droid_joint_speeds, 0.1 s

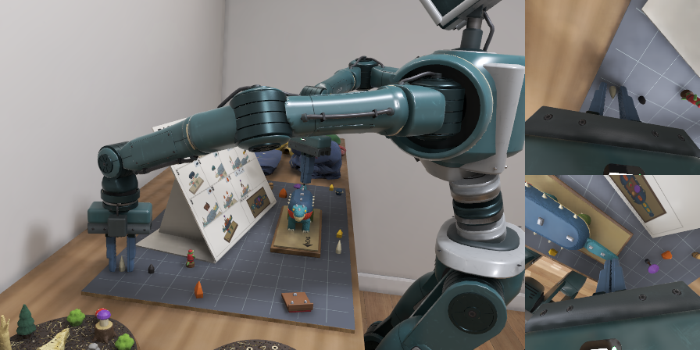R joints 93 25 -101 112 -92 80 20, 375 -50 111, 1 0 -100, 92 -40 1, 1. L joints 86 50 -113 56 -76 67 -52, 543 453 21, 1 -1 -100, -83 -56 0, 22. Torso joints 408. Base. Camera -64 1092 461, 43 -86 -28, -89 -46 7

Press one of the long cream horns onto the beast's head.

[0.00, 0.00, 0.00, 0.00, 0.00, 0.00, 0.00, 0.95, 0.00, 0.00, 0.00, 0.00, 0.00, 0.00, 0.00, 1.00, 0.000, 0.000, 0.000, 0.00]
